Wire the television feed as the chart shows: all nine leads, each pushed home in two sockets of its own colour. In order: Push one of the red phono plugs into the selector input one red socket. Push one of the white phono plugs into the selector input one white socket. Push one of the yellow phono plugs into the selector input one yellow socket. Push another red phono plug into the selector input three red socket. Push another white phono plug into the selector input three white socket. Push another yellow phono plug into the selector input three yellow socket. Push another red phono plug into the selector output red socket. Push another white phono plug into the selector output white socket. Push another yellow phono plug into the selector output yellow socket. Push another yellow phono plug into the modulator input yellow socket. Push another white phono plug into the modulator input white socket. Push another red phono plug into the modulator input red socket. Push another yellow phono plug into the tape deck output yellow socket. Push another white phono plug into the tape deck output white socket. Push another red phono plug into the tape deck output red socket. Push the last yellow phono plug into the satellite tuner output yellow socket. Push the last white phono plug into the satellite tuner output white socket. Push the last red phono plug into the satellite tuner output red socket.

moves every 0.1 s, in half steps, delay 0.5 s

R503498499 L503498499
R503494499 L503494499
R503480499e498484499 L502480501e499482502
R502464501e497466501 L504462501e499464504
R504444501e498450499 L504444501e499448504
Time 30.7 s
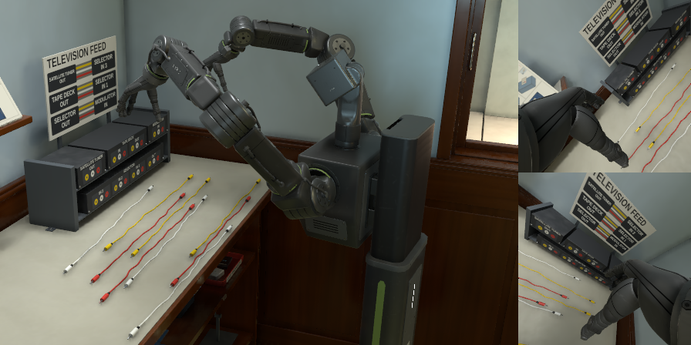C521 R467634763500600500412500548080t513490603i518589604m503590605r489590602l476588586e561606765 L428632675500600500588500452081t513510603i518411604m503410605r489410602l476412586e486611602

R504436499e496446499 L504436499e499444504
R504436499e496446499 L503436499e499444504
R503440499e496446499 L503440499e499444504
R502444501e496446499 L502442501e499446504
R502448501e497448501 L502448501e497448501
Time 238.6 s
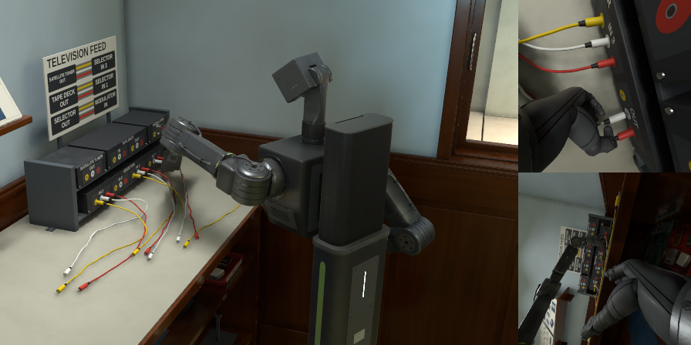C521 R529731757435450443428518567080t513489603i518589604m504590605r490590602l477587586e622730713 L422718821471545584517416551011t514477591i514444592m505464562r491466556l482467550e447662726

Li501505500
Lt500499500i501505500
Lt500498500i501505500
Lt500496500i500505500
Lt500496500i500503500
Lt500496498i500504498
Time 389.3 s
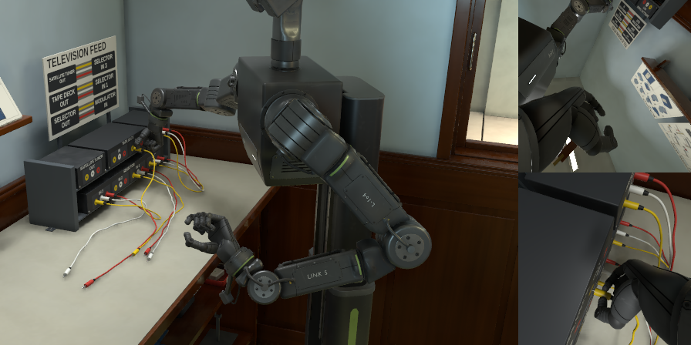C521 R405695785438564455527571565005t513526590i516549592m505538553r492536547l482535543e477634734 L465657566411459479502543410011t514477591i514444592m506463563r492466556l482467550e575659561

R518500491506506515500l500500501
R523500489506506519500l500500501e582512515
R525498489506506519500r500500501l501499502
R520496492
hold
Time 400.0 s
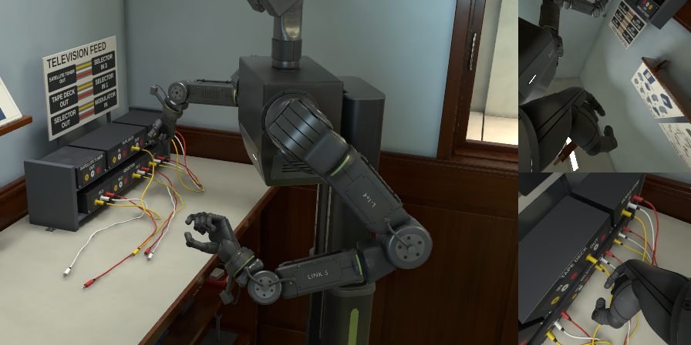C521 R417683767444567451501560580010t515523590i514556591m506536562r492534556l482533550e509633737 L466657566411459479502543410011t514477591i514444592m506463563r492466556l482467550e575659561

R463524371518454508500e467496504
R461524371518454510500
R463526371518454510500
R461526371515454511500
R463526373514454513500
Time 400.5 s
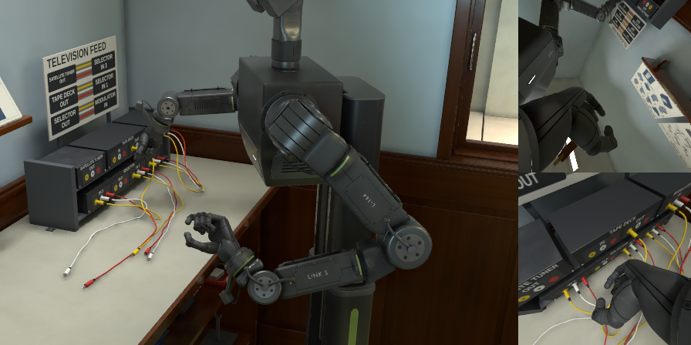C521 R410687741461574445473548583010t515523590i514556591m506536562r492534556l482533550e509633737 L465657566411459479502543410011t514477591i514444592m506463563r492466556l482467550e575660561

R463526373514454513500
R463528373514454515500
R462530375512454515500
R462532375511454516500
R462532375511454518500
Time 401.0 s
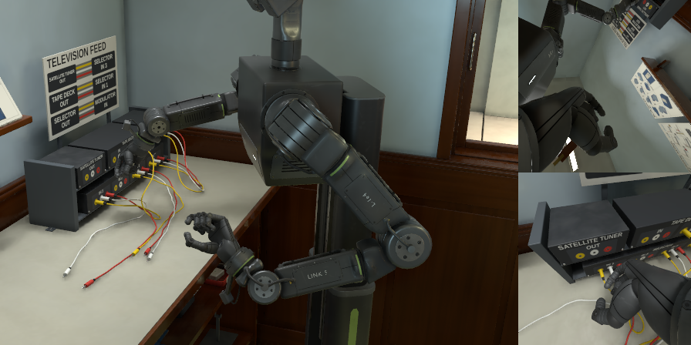C521 R402693716474579444445535576010t515523590i514556591m506536562r492534556l482533550e500633738 L465657566411459479502543410011t514477591i514444592m506463563r492466556l482467550e575659561

R463534373511454518500
R464538374508454520500
R464542376508454520500
R466546383506456519500
R468548390506458519500
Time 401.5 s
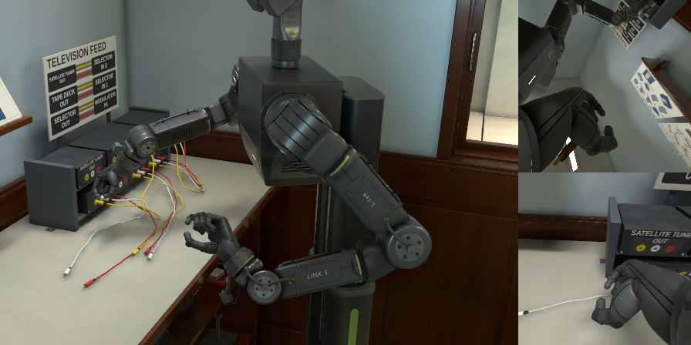C521 R394700691484582445421522557010t515523590i514556591m506536562r492534556l482533550e488640734 L465657566411459478502543410011t514477591i514444592m506463563r492466556l482467550e575659561

R474548407505464516500
R479548423504470514500
R486546449501480511500
R492540468500488506500
R498528482
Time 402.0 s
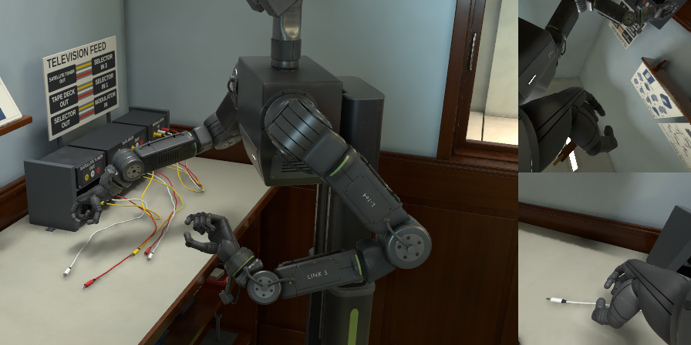C521 R387708667491584446405509530010t515523590i514556591m506536562r492534556l482533550e479654722 L465657566411459478502543410011t514477591i514444592m506463563r492466556l482467550e575659561

hold
hold
hold
R500498500
hold
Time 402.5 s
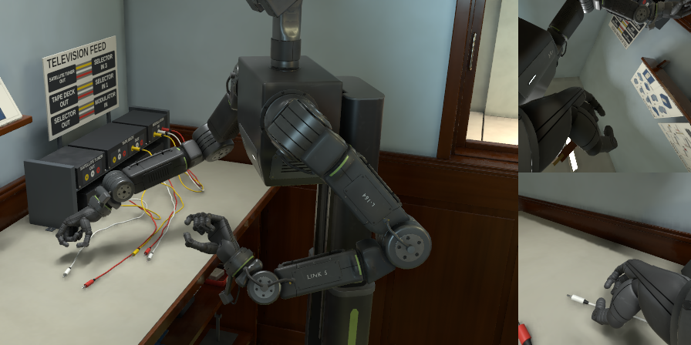C521 R383718655494584446401501513010t515523590i514556591m506536562r492534556l482533550e472660712 L465657566411459479502543410011t514477591i514444592m506463563r492466556l482467550e575659561

R499502491
R499510472
R496522456499498502500
R495530446499496502500
R495538452
R497540465
R498540480
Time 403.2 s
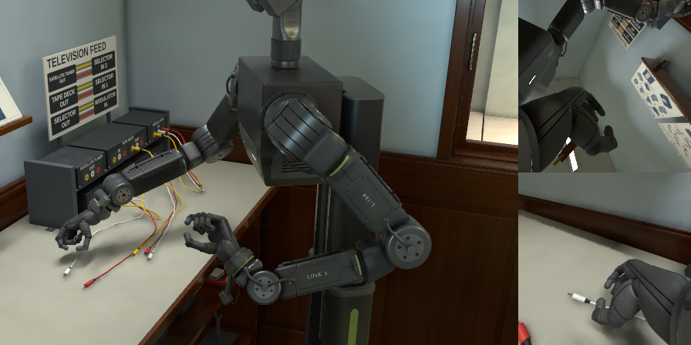C521 R383719654493584446401500513010t515523590i514556591m506536562r492534556l482533550e471661711 L465657566411459479502543410011t514477591i514444592m506463563r492466556l482467550e575659561

R501534492
R501522496
hold
R501504498
hold
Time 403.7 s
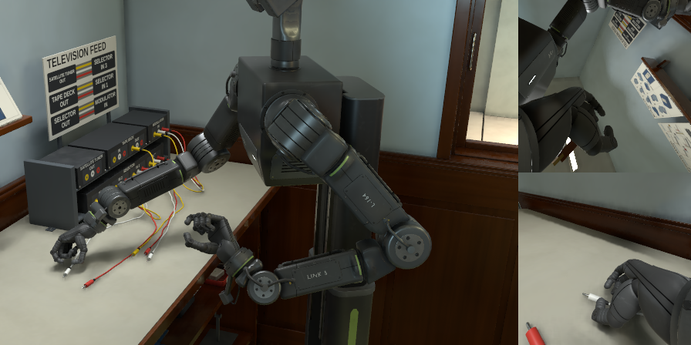C521 R382726645494584446401500511010t515523590i514556591m506536562r492534556l482533550e469665702 L465657566411459479502543410011t514477591i514444592m506463563r492466556l482467550e575659561

Rt500505500i501495500
hold
hold
Ri500495500
hold
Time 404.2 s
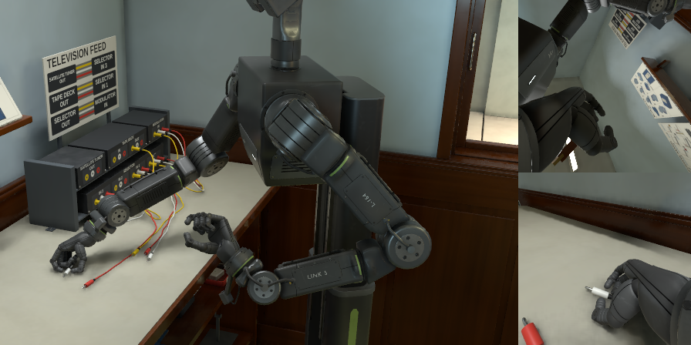C521 R382730644494584446401500511010t515523590i514556591m506536562r492534556l482533550e468666700 L465657566411459479502543410011t514477591i514444592m506463563r492466556l482467550e575659561

Rt499501500i500495500
Rt499499499i500499499
Rt500503498i501496498m500500499r500500498l500500499
Rt500504498i501495498m500500497l500500498
Rr500500497
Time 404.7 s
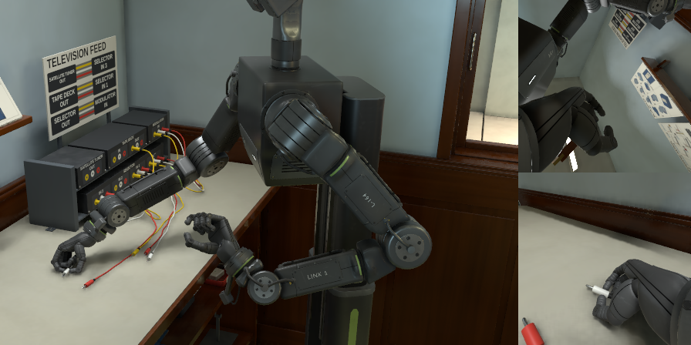C521 R382730644494584446401500511002t515528590i515550591m506536562r492534556l482533550e468666699 L465657566411459479502543410011t514477591i514444592m506463563r492466556l482467550e575659561

Rt500503499i501497499m500500497l500500498
R502500501t500504499i501496498m500500497r500500498l500500498
Rr500500498
Rm500500497r500500498l500500498
R502498501r500500498
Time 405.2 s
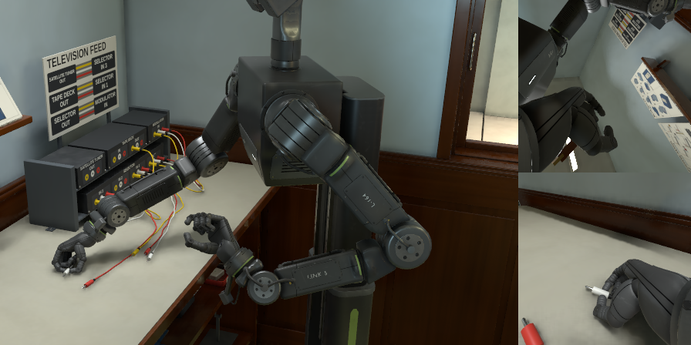C521 R381730644494584446401500511001t515528590i516547591m506536560r492534554l482533549e468667699 L465657566411459479502543410011t514477591i514444592m506463563r492466556l482467550e575659561

R502492501
R502484501i500496499m500501499r500501498l500501499
R501478498t500502499i500498499m500501500r500501499
R501472498m500500501
R504462501m500500502r500501501l501500501e501490522
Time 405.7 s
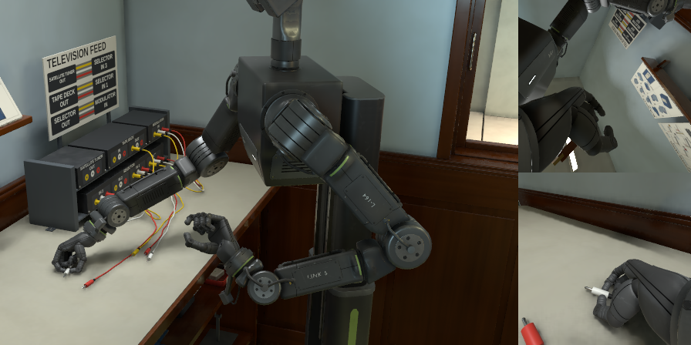C521 R382730644494584446401500511001t515528590i516547591m506536556r492533551l482533546e468667699 L465657566411459479502543410011t514477591i514444592m506463563r492466556l482467550e575659561

R505448510500502500500i500497499e507486530
R510432527501510498500e520486541
R516420546499520496500e533486547
R525416570500530494500e547482556
R533418589499538491500t500504499i501497498e555478563
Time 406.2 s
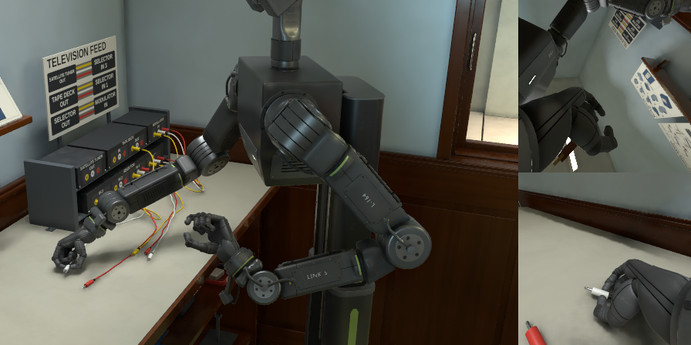C521 R382727644494584446401500511002t515527590i516547592m506537555r492534549l482534545e469666701 L465657566411459479502543410011t514477591i514444592m506463563r492466556l482467550e575659561

R537428603499542491500i501496498
R540436613499544489500t500505499i501495498m500500499r500500499l500500499
R540446619499544491500m500500498
R541452622497544491500t501505498r500501498
R543460624497544491500l500500499
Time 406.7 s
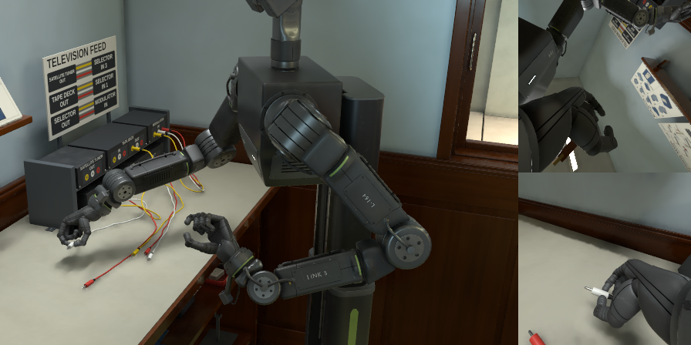C521 R384713652490584447403502523002t515527590i515547592m506537557r492535550l482534546e474663709 L465657566411459479502543410011t514477591i514444592m506463563r492466556l482467550e575659561

R543464624497544491500
R542468626497544491500e556448546
R544470627497544491500
R544474627495544490500
R544476627495544490500
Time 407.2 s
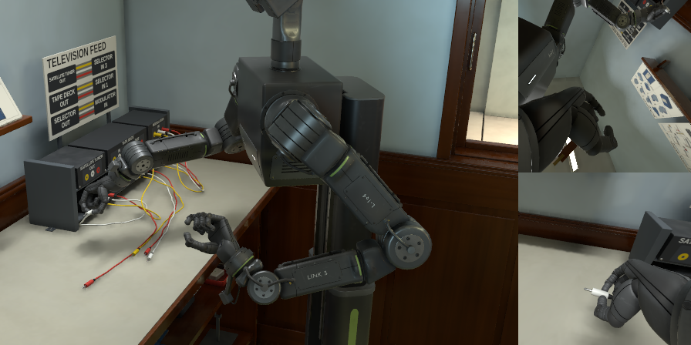C521 R392701676479584450415509551001t514528591i516547592m506537555r492535549l482534545e486657721 L465657566411459479502543410011t514477591i514444592m506463563r492466556l482467550e575660561

R543478629494544492500
R543480629494546492500
R542480630494546492500e549486504
R542482630494546492500e543486504
R542482630494546494500e537488502
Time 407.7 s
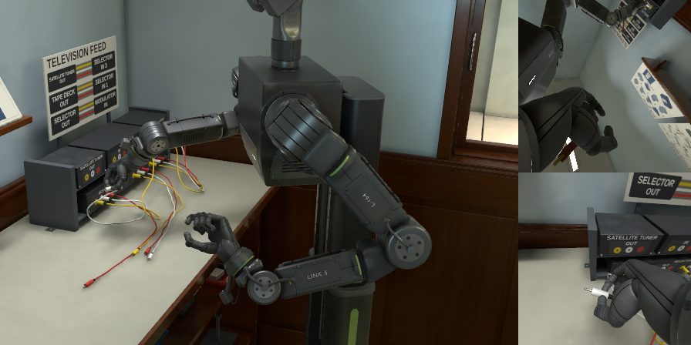C521 R401694702470584455435516574001t514528591i516547592m506537555r492536548l482534544e499647731 L465657566411459479502543410011t514477591i514444592m506463563r492466556l482467550e575659561

R542482630494546494500
R542482630494546494500
R541482630491546495500
R541484630491544495500e508492503
R538484631491544497500e498488506
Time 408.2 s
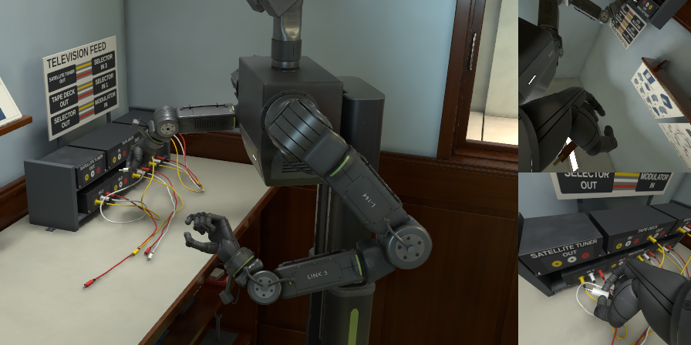C521 R410690729462584462462523589001t514528591i516547592m506537555r492536548l482534544e510643732 L465657566411459479502543410011t514477591i514444592m506463563r492466556l482467550e575659561

R536486632491546495500e489486509
R532488631492546497500e477488511
R525490631492546497500e466486514
R517496626492544499500e453484516
R491512602492540499500
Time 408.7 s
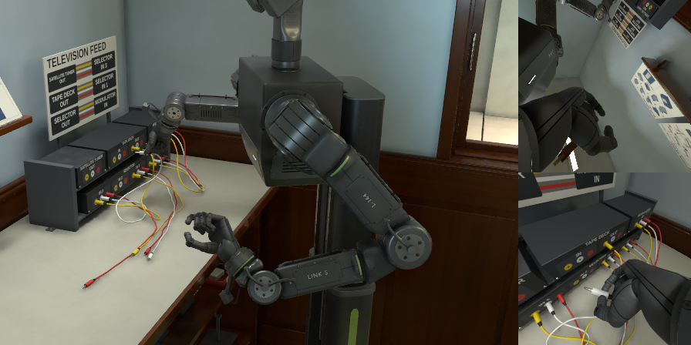C521 R418686755454583470492530595001t514528591i516547592m506537555r492536548l482534544e515642732 L465657566411459479502543410011t514477591i514444592m506463563r492466556l482467550e575659561

R467530573494534500500
R457542547496526499500
R459546526
R472542514500510500500
R483534507
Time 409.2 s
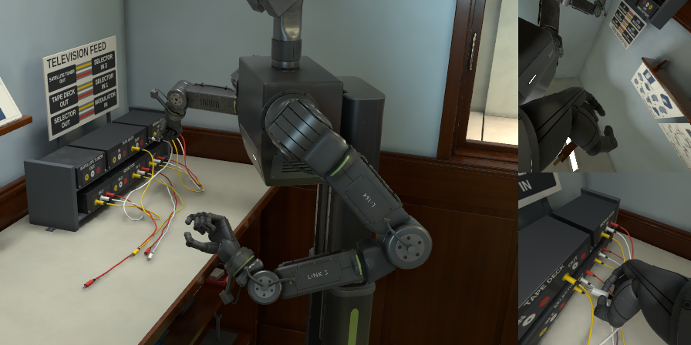C521 R423685782447582479521537591001t514528591i516547592m506537555r492536548l482534544e510639735 L466657566411459479502543410011t514477591i514444592m506463563r492466556l482467550e575659561

R492522504
hold
Rt501503499i501497498
Ri500497498m500500501r500499501l500500501
hold
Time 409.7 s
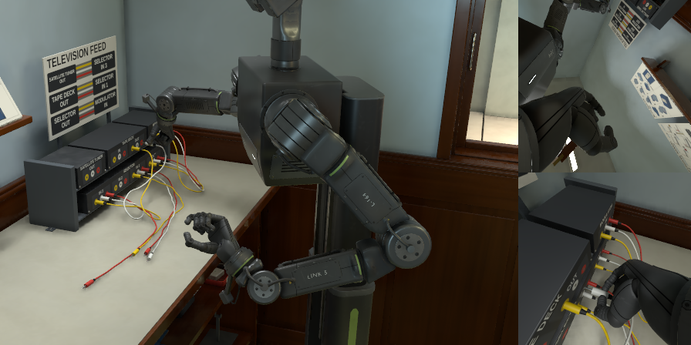C521 R415693791445582484534539585001t514528591i516547592m506537555r492536548l482534544e495638736 L465657566411459479502543410011t514477591i514444592m506463563r492466556l482467550e575659561

Rt500503499m500500502r500499502
Rl500500501
hold
R496498499
R488496498
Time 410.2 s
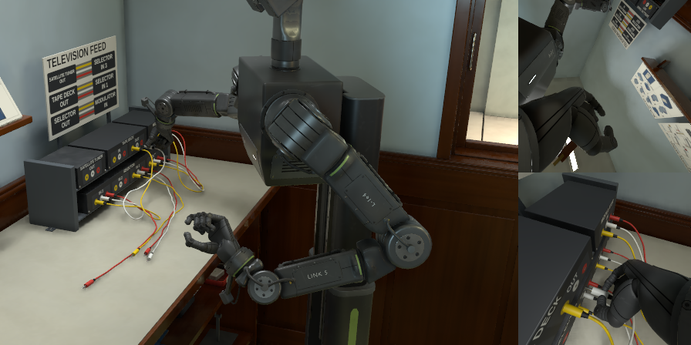C521 R414695791444582485535539585002t515528591i516547592m506537555r492535549l482534544e493638735 L465657566411459479502543410011t514477591i514444592m506463563r492466556l482467550e575659561

R484496499
R484496499
R487498500
R489498501
R493498502
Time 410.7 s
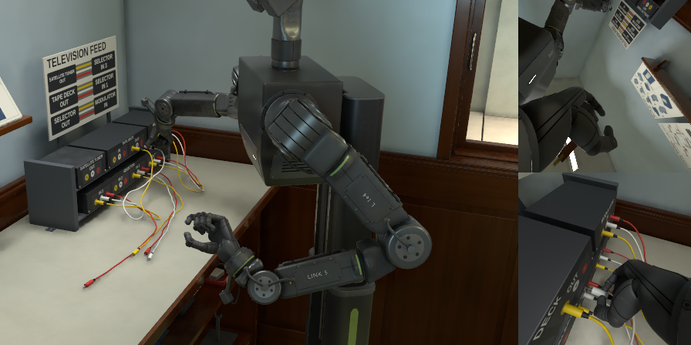C521 R414695791444582485535539585002t515527591i515547592m506537557r492535550l482534546e493638735 L465657566411459479502543410011t514477591i514444592m506463563r492466556l482467550e575659561

R494498500
R496498501
hold
hold
hold
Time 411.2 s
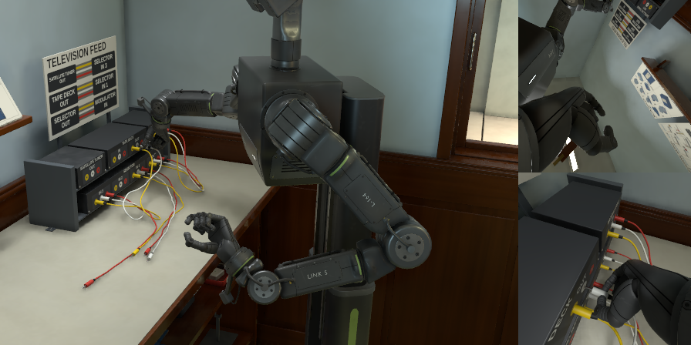C521 R411695792444582485535539585002t515527591i515547592m506537557r492535550l482534546e489638735 L465657566411459479502543410011t514477591i514444592m506463563r492466556l482467550e575659561

R499498497
hold
Rt501504498i501496497
R500498500501498498500t501507497i502493496r500500499
R500496500501496498500t501508497i502492496m500500498r500501498l500500499
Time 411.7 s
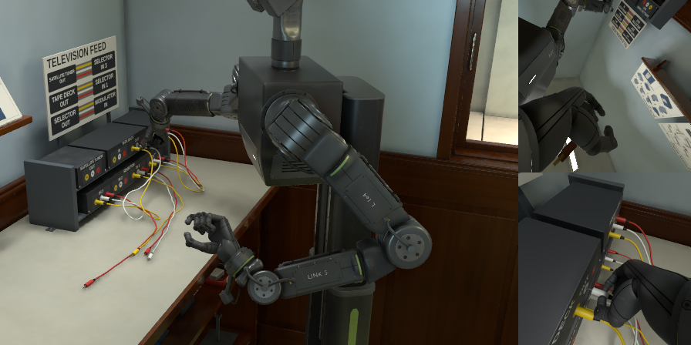C521 R410695792444582485535539585002t514528591i515547592m506537557r492535550l482534546e488638735 L465657566411459479502543410011t514477591i514444592m506463563r492466556l482467550e575659561

R497496501l500501498
R494496500t501508496m500500498r500501498
R492498499t501510495i500490494m500500498
R490498499t502511494i500489493m500501498r499501499l500500499
R490498499t503513494i501487492
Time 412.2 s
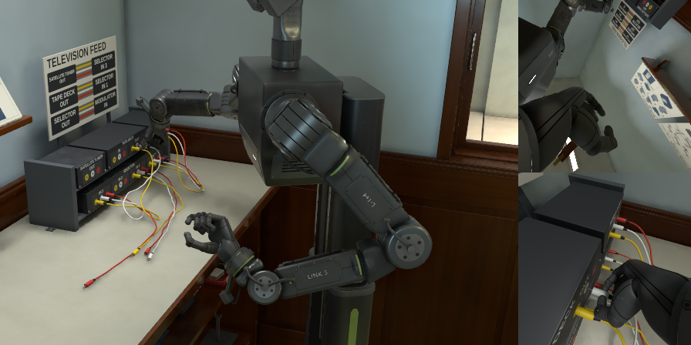C521 R410695792445582485534539585001t514528590i516546591m506537557r492535550l482534546e488638735 L465657566411459479502543410011t514477591i514444592m506463563r492466556l482467550e575659561

R490498499t503514493i501486491r500500499
R490498499t504515492i503485490r500500499
Ri503485490
hold
hold
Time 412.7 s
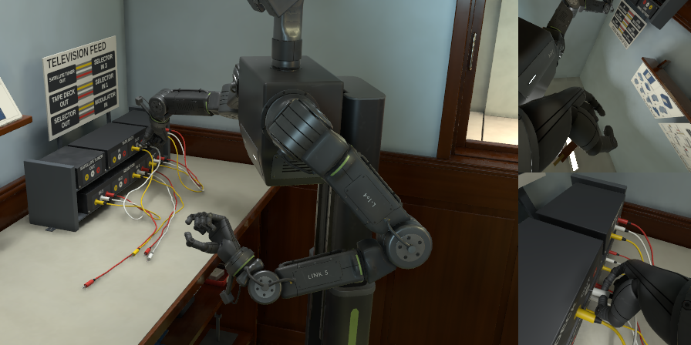C521 R410695793445582484534539586001t513529590i517547592m506538553r492536548l481535543e486637735 L466657566411459479502543410011t514477591i514444592m506463563r492466556l482467550e575659561

R498498499t504518490i504483488
R499498497t503515491i503486490
Rt501505497i501495497
Rt500499500i500501500
Rt500498500
Rt500498500i500502500
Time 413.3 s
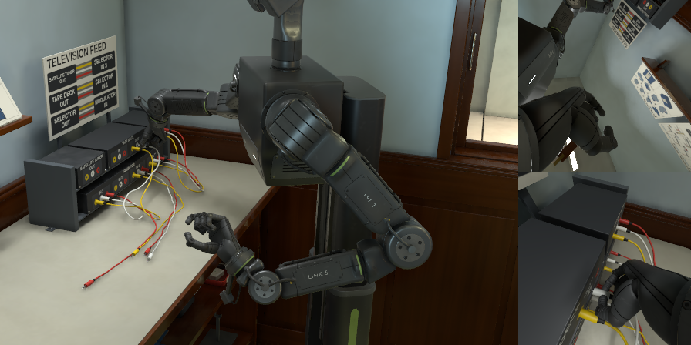C521 R409695793445582484533539586001t513529590i516546592m506538553r491536547l481535543e485637735 L466657566411459479502543410011t514477591i514444592m506463563r492466556l482467550e575659561

Rt501498500i500502500
Rt500495500i499507500m500500501r500499501l500500501
Rt501495501i499507500m500499504l500500502
Rt501498500m500498506r500498505l501498504
Rm500499506r500499503l501497504
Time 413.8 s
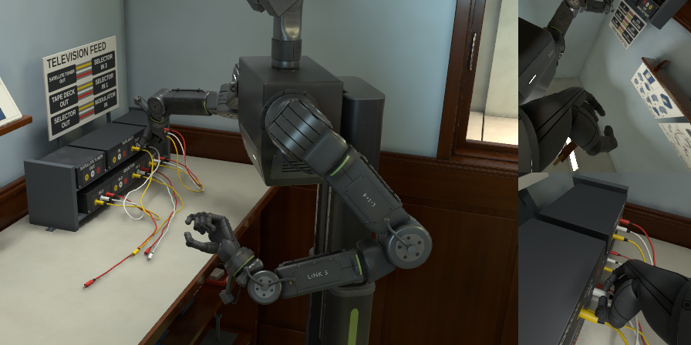C521 R409695793445582484533539586003t513527590i515548592m506538553r491536547l481535543e485637735 L466657566411459479502543410011t514477591i514444592m506463563r492466556l482467550e575659561

R503500497m500500505r500499506l501499504
R510500495503500505500m500500504l500500503
R517500493505498510500r500500504e542504506
R522500491508498515500
R522498491508498515500r500500501
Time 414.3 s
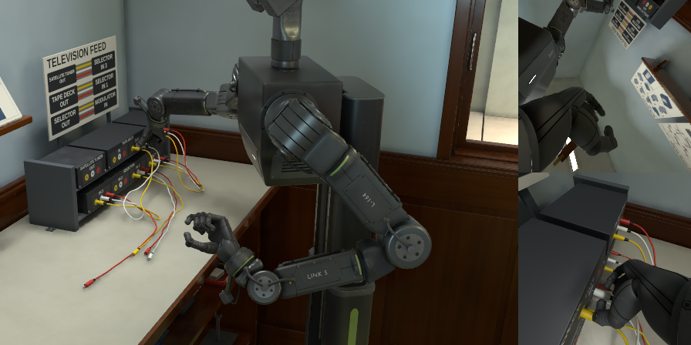C521 R408695793445582484533539586011t514522591i515555592m506537556r491535549l481534545e485637735 L465657566411459479502543410011t514477591i514444592m506463563r492466556l482467550e575659561

R517496493l501500501
hold
hold
hold
hold
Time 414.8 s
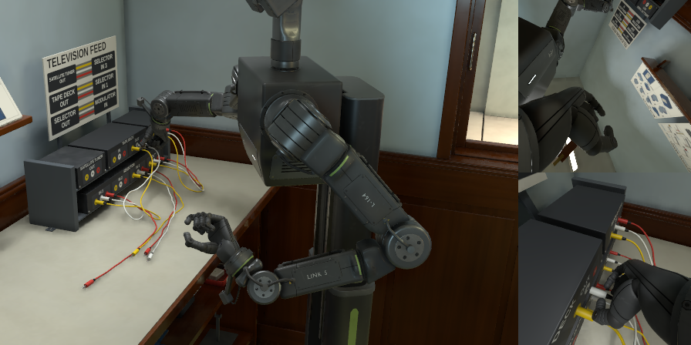C521 R410695792442580486531538587010t514523590i515556592m506536562r492534555l482533549e490638735 L465657566411459479502543410011t514477591i514444592m506463563r492466556l482467550e575660561

Rt500505500i500495500
hold
Ri500495500
Ri500495500
Ri500495500
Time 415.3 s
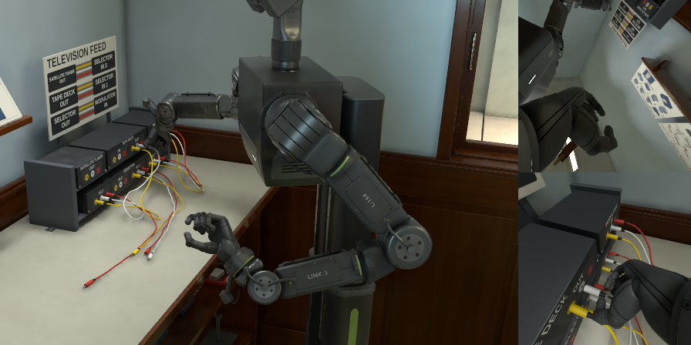C521 R412695792439578487529538588010t514523590i515556592m506536562r492534555l482533550e495639735 L465657566411459479502543410011t514477591i514444592m506463563r492466556l482467550e575660561

Rt500501500i501495500
Rt500502500i501495499
Rt500503500i500495499
Rt500502500i500499500
Rt501506497i501494496m499500499r500500499l500500499
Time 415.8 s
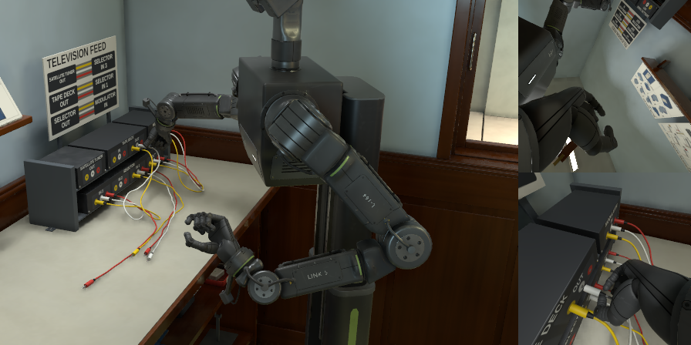C521 R412695792439578487529538588002t514528590i515550592m506536562r492534555l482533550e495639735 L465657566411459479502543410011t514477591i514444592m506463563r492466556l482467550e575660561

Rt502514492i503487491m500500497r500500497l500500498
Rt503518488i504482486
R498498499t502514492i503487491m500500497l501500498
R491498501t501510495i502490494m500500497r500500498l501500498
R487496502r500500498
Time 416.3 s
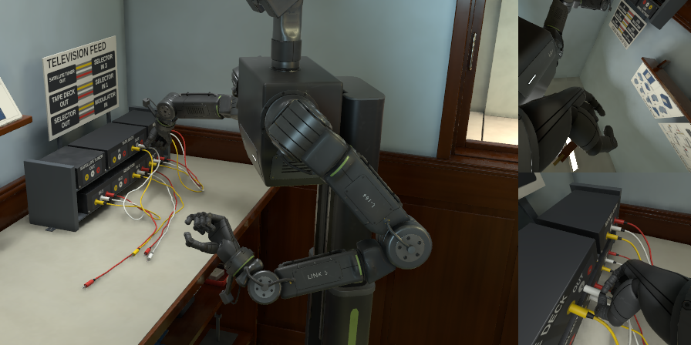C521 R412695792439578487529538588000t514529591i516545592m506536562r492534555l482533550e495639735 L465657566411459479502543410011t514477591i514444592m506463563r492466556l482467550e575660561

R484496503t502512493i503488492m500500497r500500498l500500498
R482496502t502514491i503486490r500500498l500500498
R480496502t503516490i504484488m500500497r500500498
R480496504t503518489i504482487r500500498l500500498
R478496503t504520487i505481485r500501498
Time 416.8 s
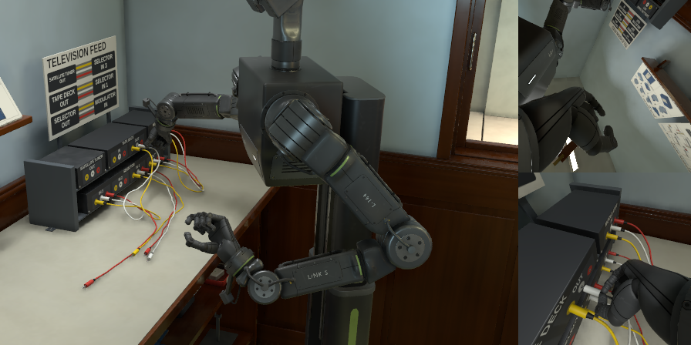C521 R412695792439578487529538588000t514530590i516545592m506536558r492534552l483533548e495639735 L466657566411459479502543410011t514477591i514444592m506463563r492466556l482467550e575660561

R478496503t504521486i505480484m500501499l500501499
R478496503m500501499l500501499
R485500501r500501499
R495498496
R497500495t504519487i504482486
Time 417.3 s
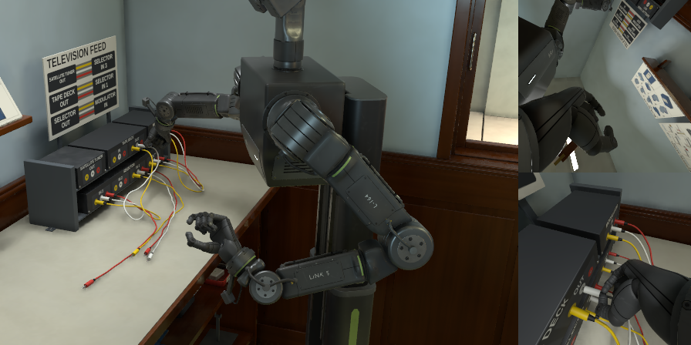C521 R412695793439578487530538588000t514530590i516545592m506536554r492534549l482533545e492639735 L466657566411459479502543410011t514477591i514444592m506463563r492466556l482467550e575660561

Rt502509494i502493493m500500502r500500503l500500502
R497500497t501498499i499506499m500499506r500499507l501499506
Rt501493501i499511500m500499508l500499505
Rt501491502i499512501
Rt501492501i499508501m500500504l500500501
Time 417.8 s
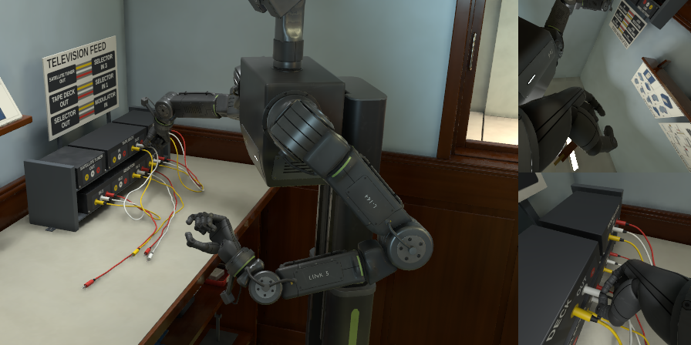C521 R411694793439578487530538588000t514530591i516545592m506537553r492535548l482534543e492639735 L466657566411459479502543410011t514477591i514444592m506463563r492466556l482467550e575660561

Rt500497499i500502500r500500501l500500501
Rt500500499
Ri500499500l500500501
hold
hold
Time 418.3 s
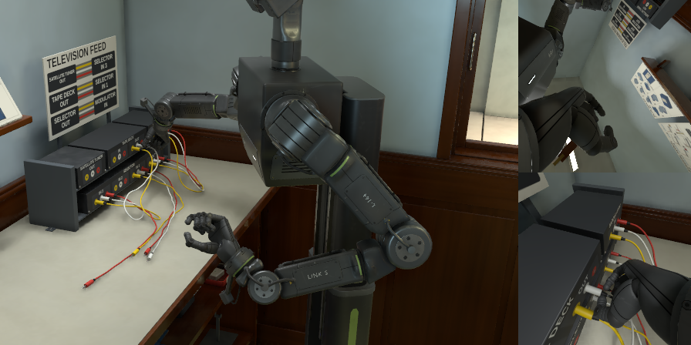C521 R410695792439578487529538588007t515525591i515554591m506536560r492534554l482533548e492639735 L465657566411459478502543410011t514477591i514444592m506463563r492466556l482467550e575660561

R508484501
R516470503
R528452503
R542440500
R562432491
R579432480e592496497
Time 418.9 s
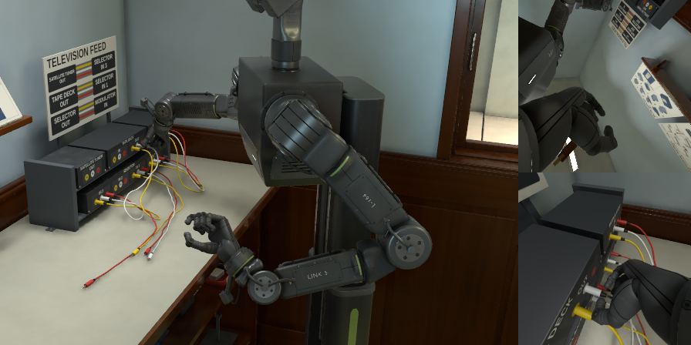C521 R411695792439578487529538588010t515523590i515556592m506536562r492534555l482533550e493639735 L465657566411459479502543410011t514477591i514444592m506463563r492466556l482467550e575660561

R592452470
R595480462
R589506461
R576520462
R561526468
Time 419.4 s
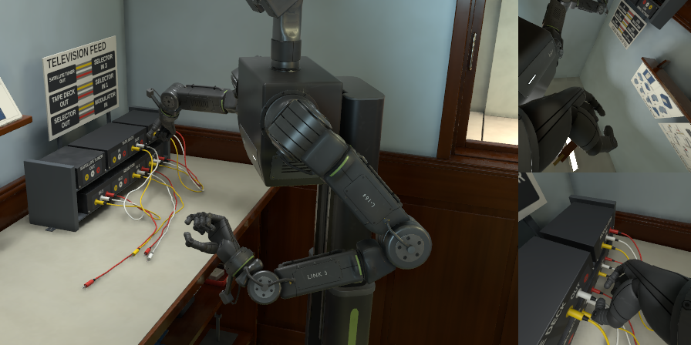C521 R417686793439578487529538588010t515523590i515556592m506536562r492534555l482533550e501637736 L465657566411459479502543410011t514477591i514444592m506463563r492466556l482467550e575660561

R547524474
R529516482
R514508490
hold
hold
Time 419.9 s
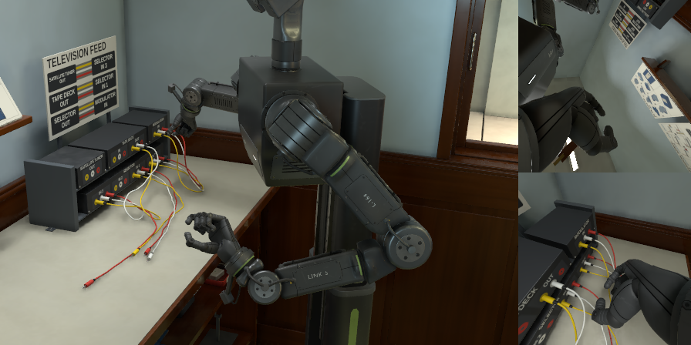C521 R435682786439578487529537588010t515523590i515556592m506536562r492534555l482533550e520641731 L466657566411459479502543410011t514477591i514444592m506463563r492466556l482467550e575660561

hold
hold
B504501500
B517503500
B532505499
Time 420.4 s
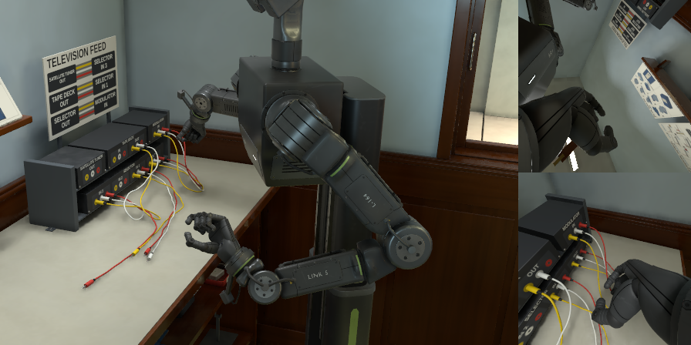C521 R441685783439578487529538588010t515523590i515556592m506536562r492534555l482533550e526643728 L466657566411459479502543410011t514477591i514444592m506463563r492466556l482467550e575660561

B540507499
B538507499
B526505499
R512498502499500502500
hold
hold
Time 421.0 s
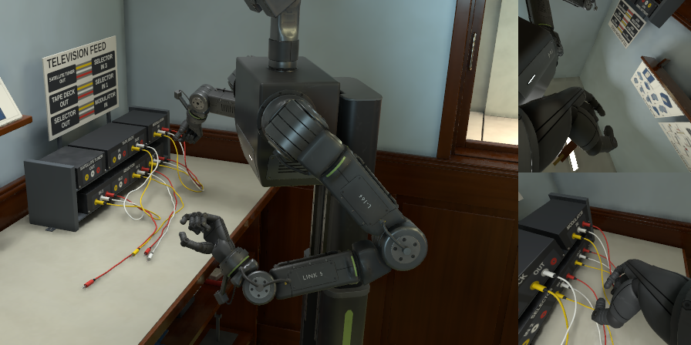C521 R436685781438577487529538588010t515523590i515556592m506536562r492534555l482533550e519643725 L461656564412458479501543410011t514477591i514444592m506463563r492466556l482467550e568660558

hold
hold
R490498492
hold
hold
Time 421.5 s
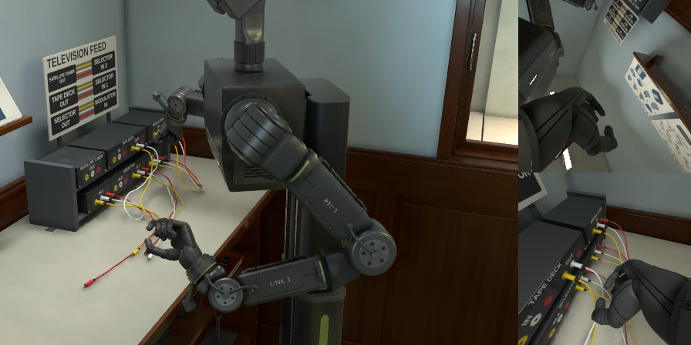C521 R424685776439578487529538588010t515523590i515556592m506536562r492534555l482533550e510643721 L448657559411459479501543410011t514477591i514444592m506463563r492466556l482467550e558659554

hold
hold
hold
R494502473503494499500
R491506446504486499500
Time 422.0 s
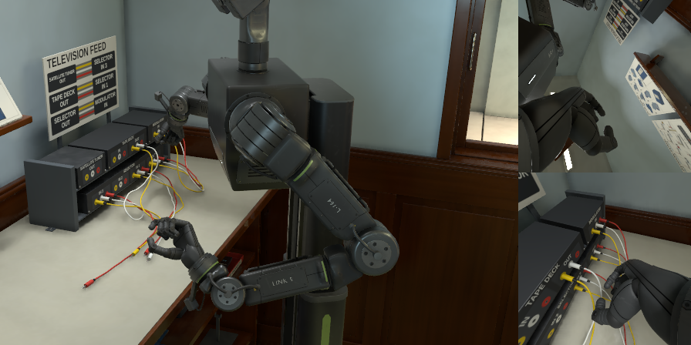C521 R424685776438578487529538588010t515523590i515556592m506536562r492534555l482533550e510643721 L448657559411459479501543410011t514477591i514444592m506463563r492466556l482467550e558660554

R487512413507476498500
R484516391507468498500
R482520373509462499500e527532463
R478520364509458499500e526534460
R478522360511458499500e524530462
